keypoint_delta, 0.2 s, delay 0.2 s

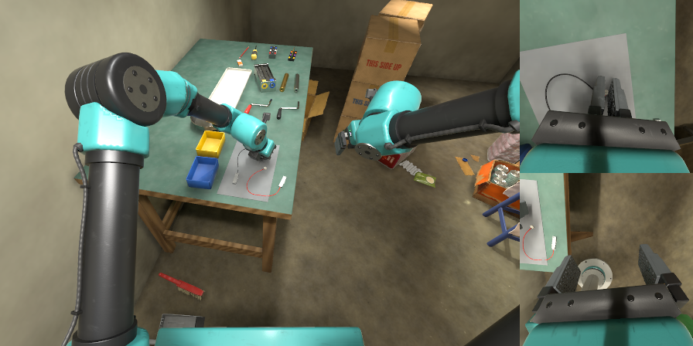R 265 452 491, 2 91 41, 100 -5 6, 94. L 17 624 637, 25 88 42, 86 0 -51, 9. Camera 648, 0 75 66, 100 0 0

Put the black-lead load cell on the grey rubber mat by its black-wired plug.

L500500500511500493489500507
